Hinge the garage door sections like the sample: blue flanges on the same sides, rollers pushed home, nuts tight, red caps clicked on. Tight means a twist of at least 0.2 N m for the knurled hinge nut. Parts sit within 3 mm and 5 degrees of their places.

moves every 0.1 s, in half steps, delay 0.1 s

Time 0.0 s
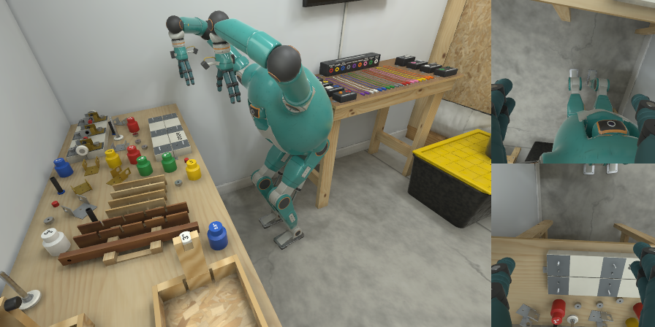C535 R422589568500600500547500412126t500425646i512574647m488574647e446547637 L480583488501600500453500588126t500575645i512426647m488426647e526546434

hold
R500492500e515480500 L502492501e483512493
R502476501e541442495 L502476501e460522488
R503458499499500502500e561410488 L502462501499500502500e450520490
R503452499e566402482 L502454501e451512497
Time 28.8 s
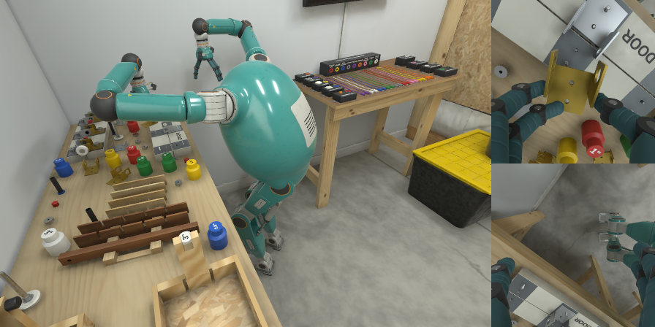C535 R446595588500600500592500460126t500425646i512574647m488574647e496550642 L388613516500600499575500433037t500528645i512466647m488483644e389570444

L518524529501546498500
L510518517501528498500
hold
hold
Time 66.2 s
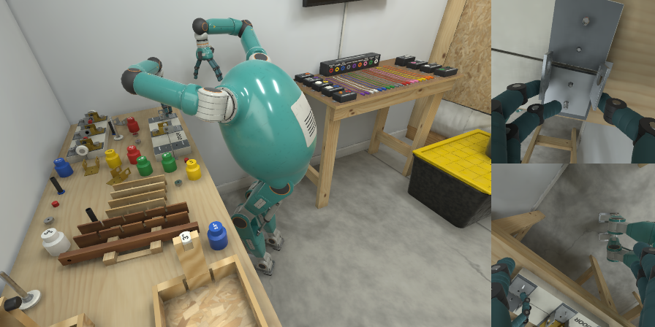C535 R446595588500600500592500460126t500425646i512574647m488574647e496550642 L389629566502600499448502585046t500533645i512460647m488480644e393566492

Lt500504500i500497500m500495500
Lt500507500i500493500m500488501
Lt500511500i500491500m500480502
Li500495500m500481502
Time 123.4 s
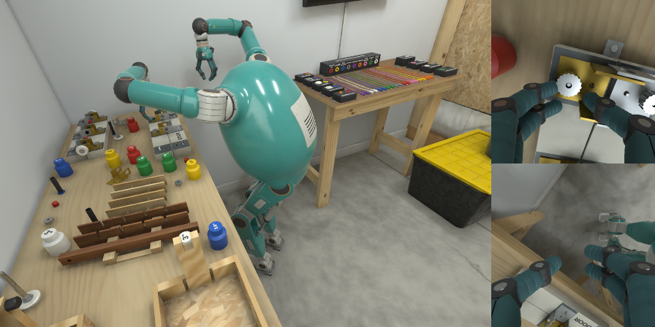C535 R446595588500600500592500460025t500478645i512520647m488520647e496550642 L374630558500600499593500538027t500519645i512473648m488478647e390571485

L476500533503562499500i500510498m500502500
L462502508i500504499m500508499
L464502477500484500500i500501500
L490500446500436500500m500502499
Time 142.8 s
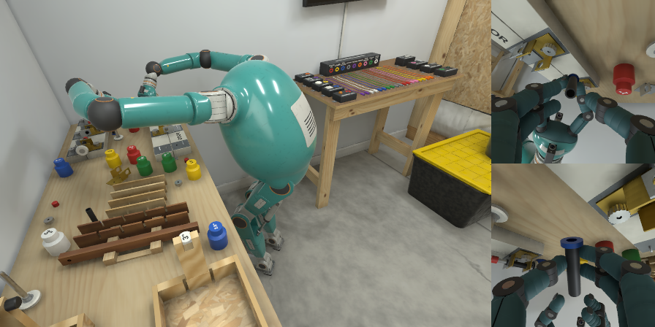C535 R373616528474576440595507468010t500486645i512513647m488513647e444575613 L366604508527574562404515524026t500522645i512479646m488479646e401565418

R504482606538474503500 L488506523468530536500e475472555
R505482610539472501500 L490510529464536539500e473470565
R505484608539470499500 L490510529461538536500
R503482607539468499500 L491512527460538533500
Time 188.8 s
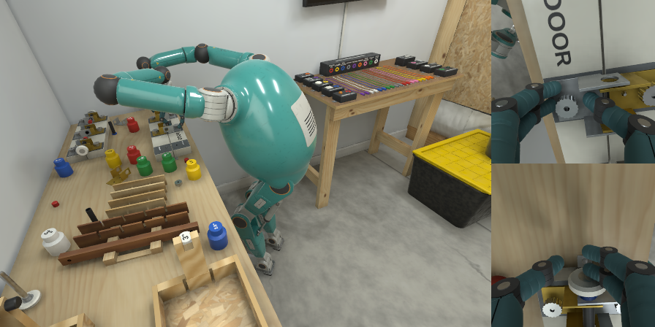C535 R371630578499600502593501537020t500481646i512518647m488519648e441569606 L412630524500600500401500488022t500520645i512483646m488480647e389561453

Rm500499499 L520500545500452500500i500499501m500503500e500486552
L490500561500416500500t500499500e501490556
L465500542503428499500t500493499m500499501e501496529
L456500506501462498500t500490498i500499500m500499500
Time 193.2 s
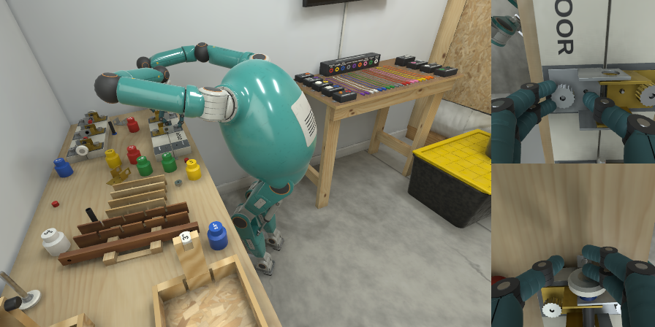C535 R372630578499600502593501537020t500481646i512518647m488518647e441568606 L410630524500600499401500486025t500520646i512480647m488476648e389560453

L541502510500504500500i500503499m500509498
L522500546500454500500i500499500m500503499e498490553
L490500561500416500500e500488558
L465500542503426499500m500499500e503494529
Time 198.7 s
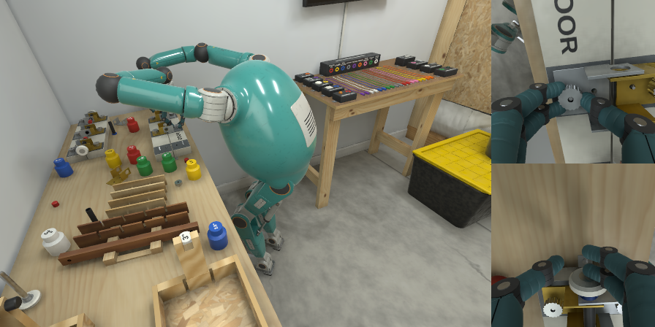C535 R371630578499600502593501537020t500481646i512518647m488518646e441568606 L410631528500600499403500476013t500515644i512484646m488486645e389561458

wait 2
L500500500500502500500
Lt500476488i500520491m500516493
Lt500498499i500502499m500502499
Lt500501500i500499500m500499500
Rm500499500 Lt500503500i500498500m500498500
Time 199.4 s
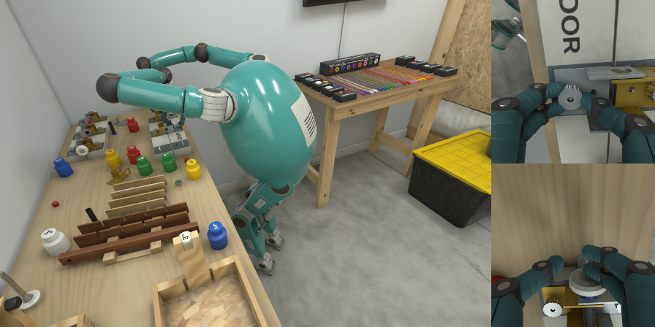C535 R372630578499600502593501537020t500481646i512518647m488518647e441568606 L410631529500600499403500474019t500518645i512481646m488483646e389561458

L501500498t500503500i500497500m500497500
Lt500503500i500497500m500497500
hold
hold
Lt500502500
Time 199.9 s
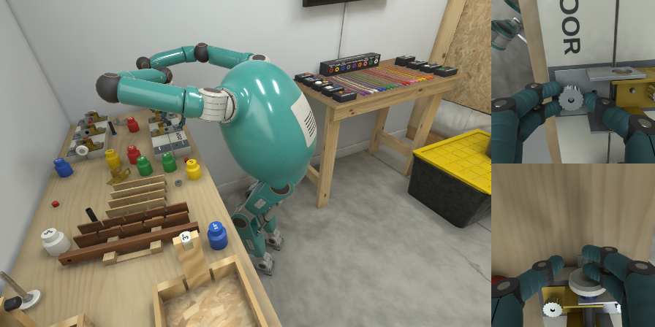C535 R372630578499600502593501537020t500481646i512518647m488518647e441568606 L410631528500600499403499474023t500520644i512478646m488480646e389561458

hold
L498482499
L498446499498502499500t500502500
L488424482494506500500
L465428449485510500500t500502501m500498501
L444448421477512499500
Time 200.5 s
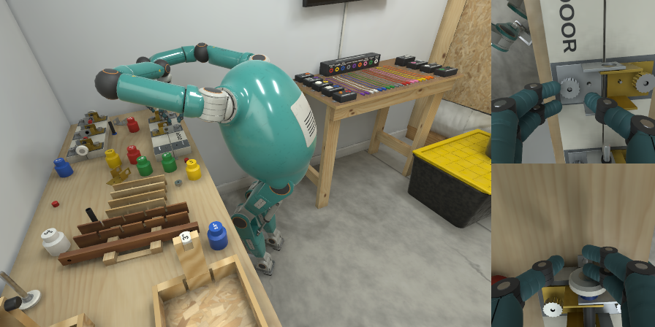C535 R372630578499600502593501537020t500481646i512518647m488518647e441568606 L406618523499600494402498478025t500522644i512478646m488480646e391555453

Rm500500499 L434476408475514498500i500499500m500498501
L430494402475516498500e511500446
L429502399475516498500m500499500e511504446
L429500399475514498500e512506451
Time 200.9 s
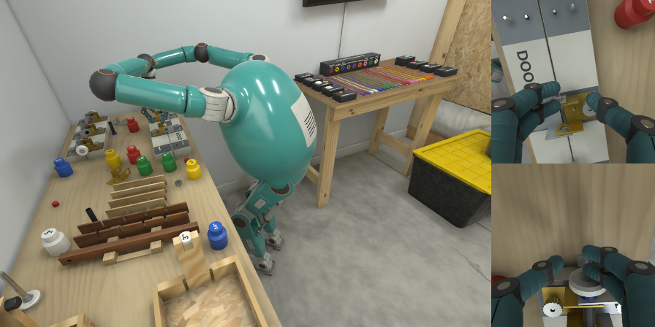C535 R372630578499600502593501537020t500481646i512518647m488518646e441568606 L393615505499598478401497489028t500523645i512478647m488479647e393555441

L429502399475514498500m500499500e511508457
L429502399474514496500t500501500e513500462
Rm500500501 L429502399474514496500e517488468
L429500399476516496500e520480473
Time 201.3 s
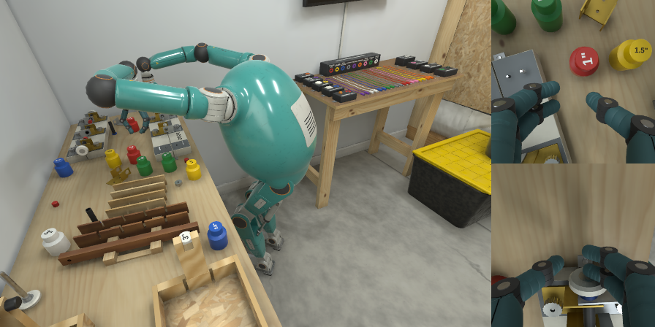C535 R371630578499600502593501537020t500481646i512518647m488518646e441568606 L376615480499591459400499501029t500524645i512477647m488478647e397555433

L430500402476516496500e515486478
Rm500499500 L428498401474514494500e513486484
L429502399474512494500e508490492
L429502399474512494500e504496495
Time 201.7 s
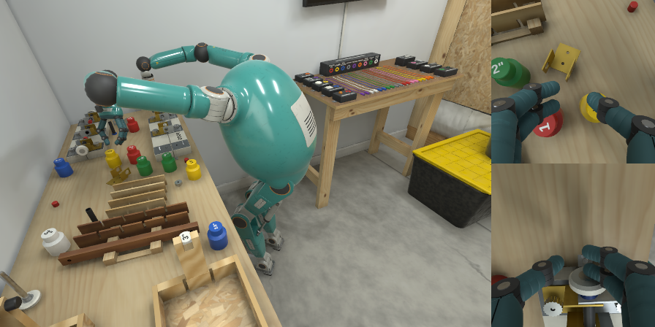C535 R372630578499600502593501537020t500481646i512518647m488518647e441568606 L362615461499584445401505510029t500524645i512477647m488478647e399552429

Rm500499500 L429502399475514492500
L428502401475514492500
L428502401475512492500
L428504401473512491500
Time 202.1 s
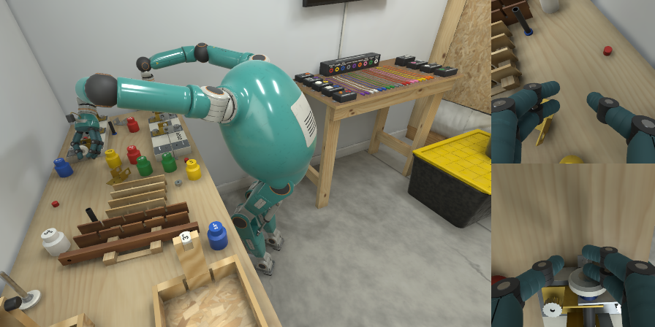C535 R372630578499600502593501537020t500481646i512518647m488518647e441568606 L347615439498572431402513517029t500524645i512477647m488478647e399555428

L428504401473512491500
Rm500498499 L432516407476512490500
L439542421478510491500
L455562442480510492500
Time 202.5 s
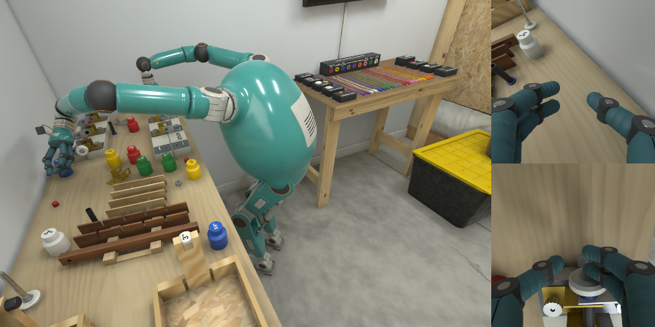C535 R372630578499600502593501537020t500481646i512518647m488518647e441568606 L332617418498559419405525520029t500524645i512477647m488478647e395561431

L475572472483508493500
L490560494489506495500
L497532501
Rm500499500
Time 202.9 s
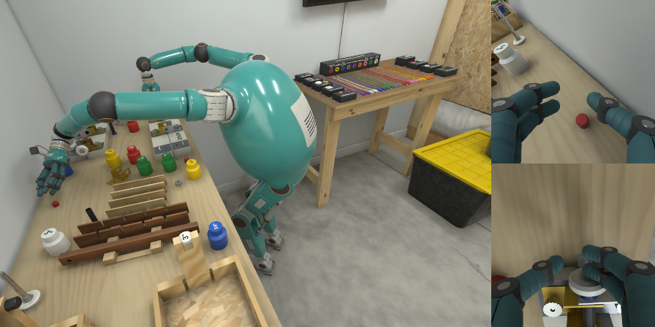C535 R371630578499600502593501537019t500481646i512518647m488518646e441568606 L327630412497550413408532522029t500524645i512477647m488478647e391569435

hold
hold
L499518502499500502500
L500532504
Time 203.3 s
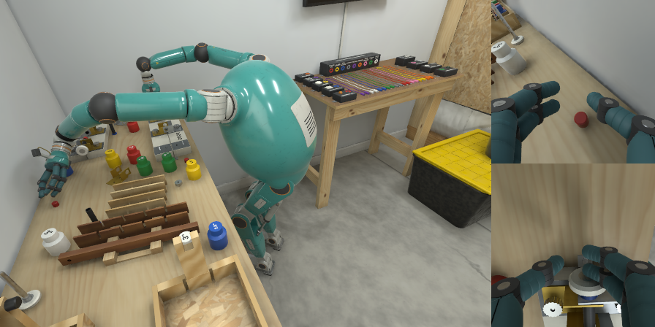C535 R372630578499600502593501537019t500481646i512518647m488518646e441568606 L327630412497550413408531522029t500524645i512477647m488478647e391570435

L500536504501498503500
L499534502
Rm500499500 L500530500
Rm500499500 L500526500
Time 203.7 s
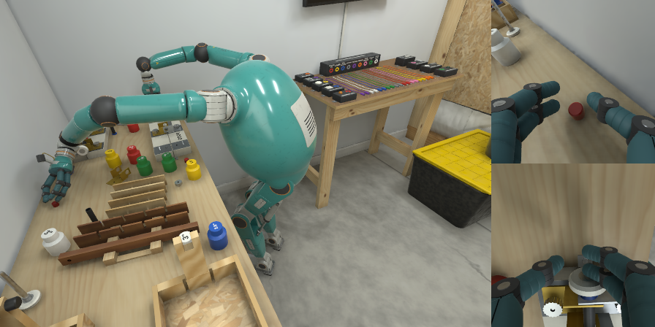C535 R372630578499600502593501537019t500481646i512518647m488518646e441568606 L327639413497550414407530521029t500524645i512477647m488478647e390574437

Rm500501500 L500516500
Rm500500499
Rm500501500
Rm500500501
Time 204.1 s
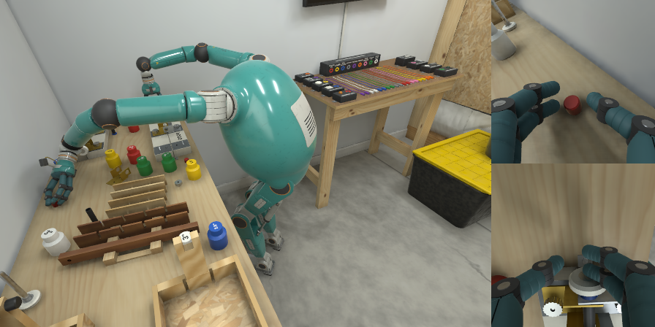C535 R372630578499600502593501537020t500481646i512518647m488518646e441568606 L327640413496550414407529521029t500524645i512477647m488478647e390575438

Rm500500501 Lt500496500i500504500m500504500
Li500505500m500505500
Lt500496500m500505500
Lt500496500i500505500m500505500
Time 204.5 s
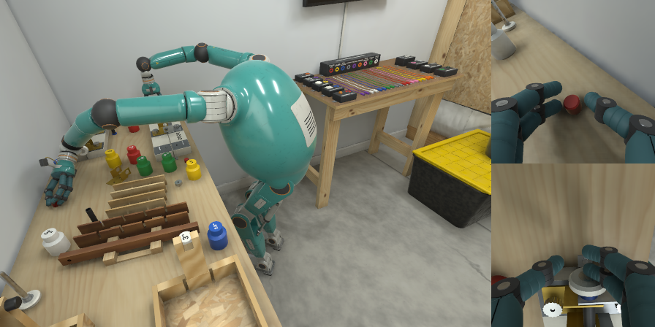C535 R372630578499600502593501537020t500481646i512518647m488518647e441568606 L327641413496550414407530521022t500520645i512481647m488482647e390575438

Rm500499499 Lt500496500i500505500m500505500
Lt500496500i500505500m500505500
Lt500496500i500505500m500505500
Lt500501500i500502500m500501500
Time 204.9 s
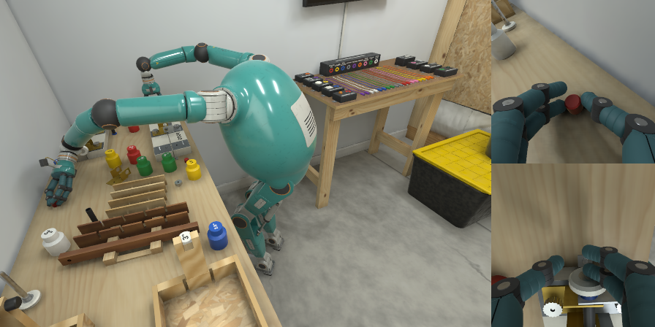C535 R372630578499600502593501537020t500481646i512518647m488518646e441568606 L327641413497550414407530521013t500517646i512487647m488485647e390575438

Lt500491497i500506498m500508497
Lt500482491i500512494m500515493
L500494500t500474486i500518491m500520490
L500460500504498500500t500478488i500514493m500521490
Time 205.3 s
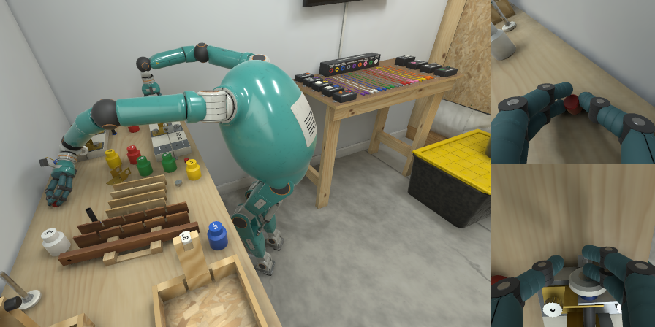C535 R372630578499600502593501537020t500481646i512518647m488518646e441568606 L327640413497550414407530521004t500511643i512497642m488484647e390575437

L504422506513496501500t500481490m500526488
L517406533524494504500t500484492i500504498m500528487
Rm500499500 L531412560533492503500t500484493i500504499
L542438587537490504500e524448479
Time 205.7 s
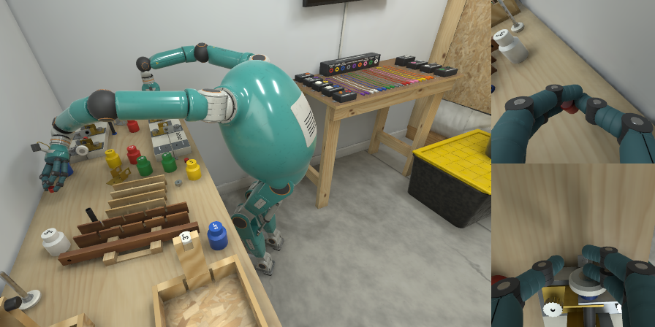C535 R372630578499600502593501537020t500481646i512518647m488518646e441568606 L332621422499566425405523522000t500510643i512502640m488483647e395563431

L551466603538488503500e517462490
L556482612539486501500e514474493
L558488612539486501500t500482491i500505497m500529486e509482495
L556488612539486501500e508484497
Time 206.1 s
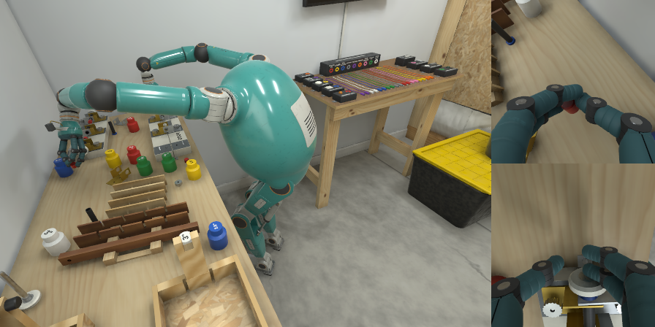C535 R372630578499600502593501537020t500481646i512518647m488518646e441568606 L344617446504585447403516519000t500510643i512502641m488483647e398556429

L556490612539486501500e505488498
L555490613539486499500e504490500
Rm500500501 L555490613539486499500e504490500
L557492614540484497500e502494501
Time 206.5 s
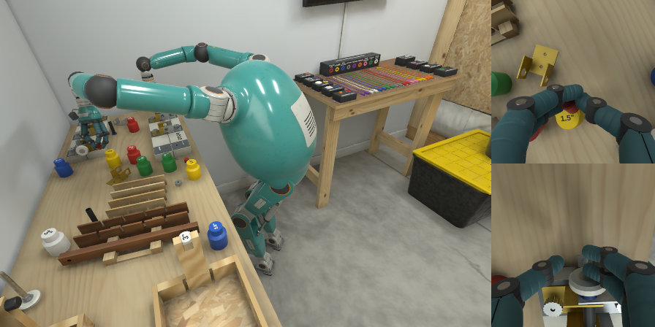C535 R372630578499600502593501537020t500481646i512518647m488518647e441568606 L357615471508596473402511513000t500510643i512502640m488483647e399554428

L556490612540484497500e502494501
L556492612538486496500
L555492613538486496500
Rm500499499 L555492613539484494500
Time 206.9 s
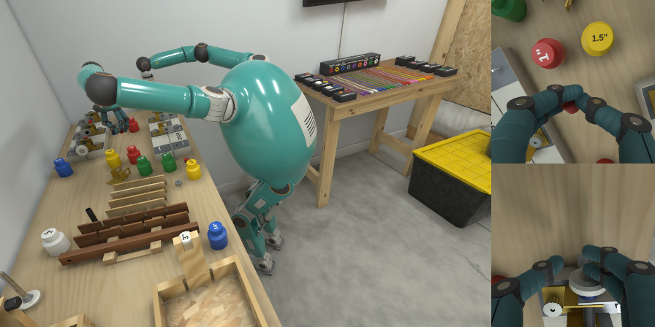C535 R372630578499600502593501537020t500481646i512518647m488518647e441568606 L367613492511599498401511507000t500510643i512502640m488483647e399553429

L557492614542484493500t500483492i500504498m500530486
L555492613540486493500e496498509
L557492614540486493500
L557494614540486493500
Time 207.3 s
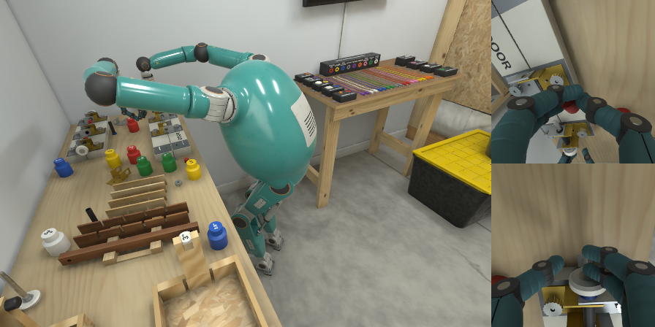C535 R372630578499600502593501537020t500481646i512518647m488518647e441568606 L382610520514594531401516499000t500511644i512503640m488484647e398552431

L554502611540486493500
L547532597538486492500
L536562575534488490500
L521578543527490492500e488536497
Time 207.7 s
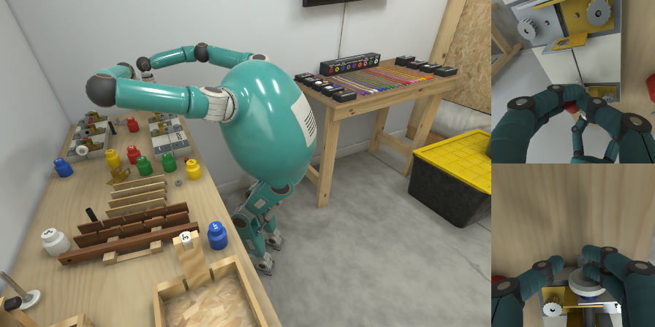C535 R372630578499600502593501537020t500481646i512518647m488518647e441568606 L391616538516584552403522494000t500511644i512503640m488484647e395557434

L507574514519494497500
L500548500512496498500
L498518499
hold
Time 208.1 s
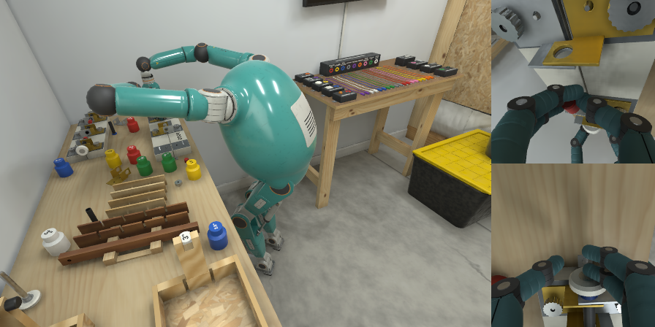C535 R371630578499600502593501537020t500481646i512518647m488518647e441568606 L391626540516578560403525493000t500511644i512503640m488484647e394562433

hold
R499500502 L498506499504500506500
L496512498511500511500
R499500502499498497500 L496512498515498511500
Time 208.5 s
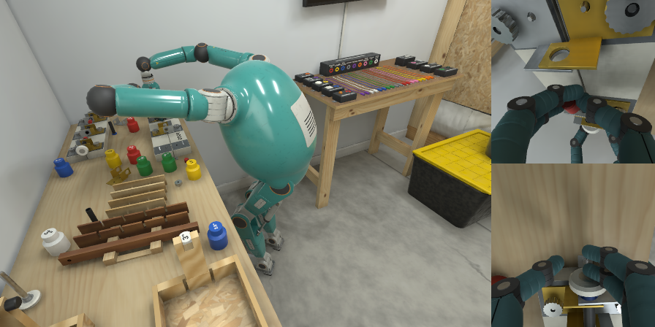C535 R371630578499600502593501537020t500481646i512518647m488518647e441568606 L391627540513576563402521494000t500511644i512503640m488484647e394563432

R497500503 L496512500513498510500
R497500503 L497514503508500506500m500530485
R498500506 L498518504
R498500506500498500500 L498514504
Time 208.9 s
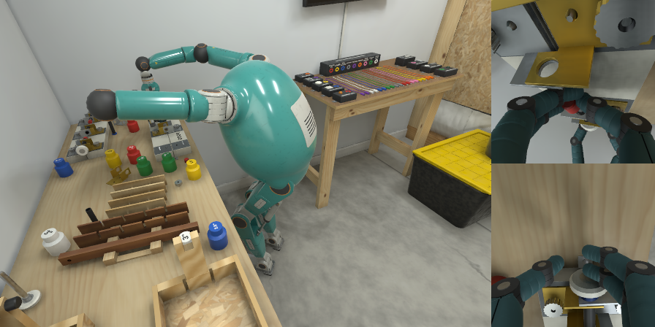C535 R371630579500600501593500538020t500481646i512518647m488518647e441569605 L390630541509572568402517495000t500511644i512503640m488484647e395565430

L499510502
R501498498 L498504504
R502498494 L498502506
R502500494 L497500507
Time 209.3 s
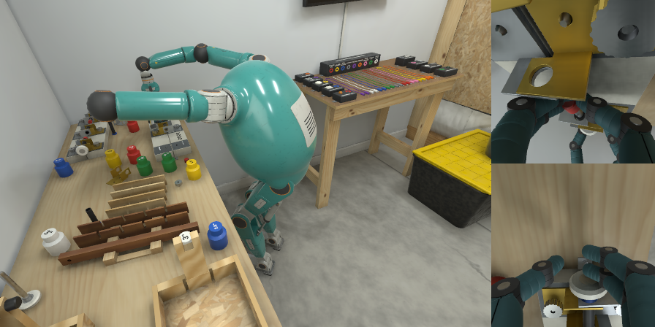C535 R371630578500600501592500539020t500481646i512518647m488518647e441569605 L390631542509572568402517495000t500511644i512503640m488484647e394565431

R502500496 L496500509
R501500498 L496500509
R501500498 L497500507
hold
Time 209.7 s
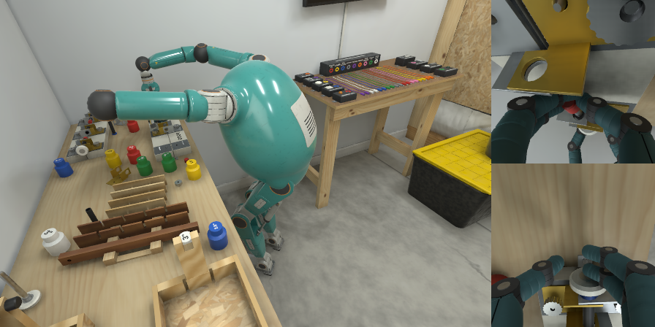C535 R371630578500600501592500539020t500481646i512518647m488518647e441568605 L389631544509572568402517495000t500511644i512503640m488484647e393566433

L499500502
Lt500483492m500530484
hold
hold
R502500496 L498500504
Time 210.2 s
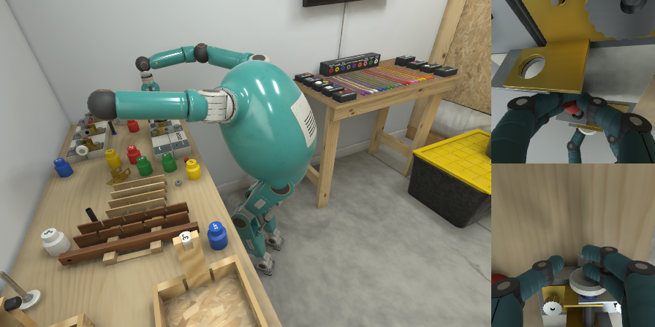C535 R371630578500600501592500539020t500481646i512518647m488518647e441568605 L389631544509572568402517495000t500511644i512503640m488484647e393566433

R502500494 L496500509
R503500493498500499500 L495500511
R504500491 L495500511
R505500489 L495498511
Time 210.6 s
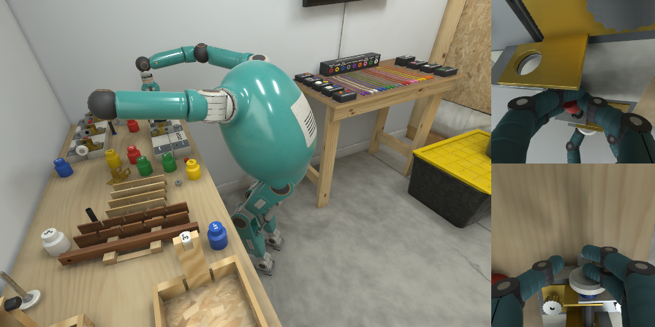C535 R372630577500600501592500538020t500481646i512518647m488518646e441568605 L389631545509573568402517495000t500511644i512503640m488485646e392566434

R504500484 L495498513
Rm500501500
hold
hold
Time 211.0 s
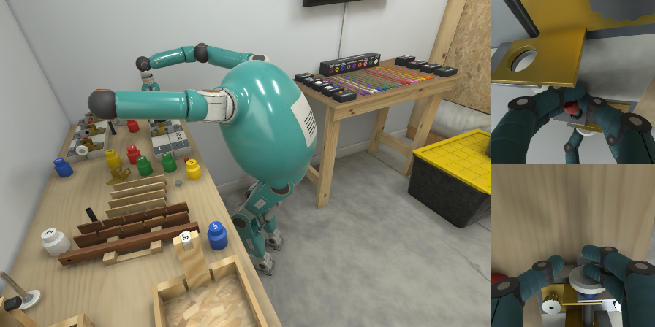C535 R372630577500600501592500539020t500481646i512518647m488519647e441568605 L388631546509573568402517495000t500511644i512504640m488485646e392566435

Rm500499500
R506502481 L497498514
R507502477m500498500 L495498517
R509502473 L492496518
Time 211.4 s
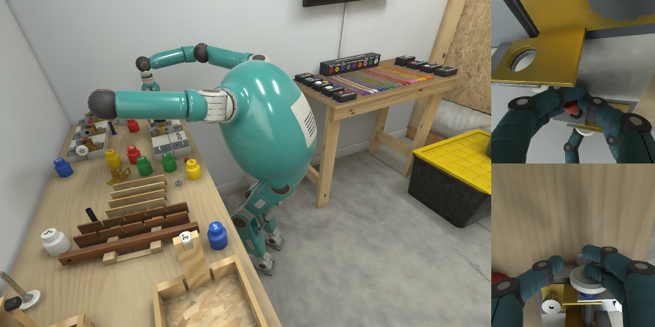C535 R372630577500600502592500539020t500481646i512518647m488519647e441568605 L388632546510573568402517495000t500511644i512504639m488485646e392566436

R508502469 L492496518t500478488m500524491
R509502467 L494496519
Rm500498500 L494496519
hold
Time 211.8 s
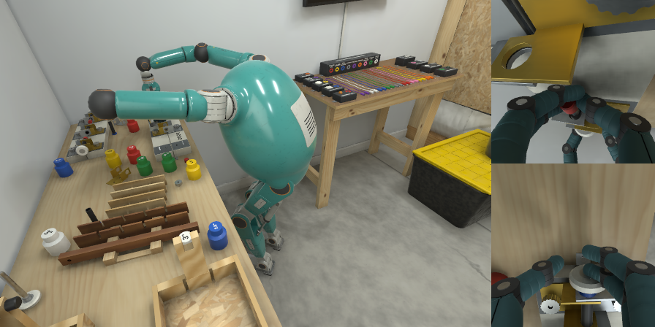C535 R372630577500600502592500539020t500481646i512518647m488518647e441568606 L388632546510573567402518495000t500508643i512503639m488482648e392566436

hold
R504502474m500499500 L497494514
R502502479 L499494508
R500502485 L501494503
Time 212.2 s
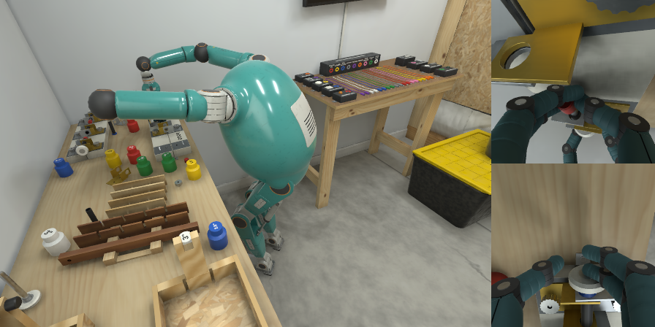C535 R372630577500600502592500539020t500481646i512518647m488518647e441568605 L388632546510573567402518495000t500507643i512503639m488482648e392566436

R499502491m500499500 L503496499
R501500492
hold
hold
